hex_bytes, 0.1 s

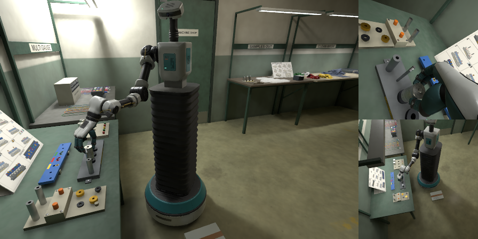R -442 460 758, 0 100 0, -57 0 -82, 27, tips 15 25 124, 23 67 125, 6 67 125, -10 42 56, -22 42 51. Base. Camera 555, 0 38 93, 100 0 0

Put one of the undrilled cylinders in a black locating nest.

80480881E800800800DF3800800800800800800800800800800800800800800800800800800
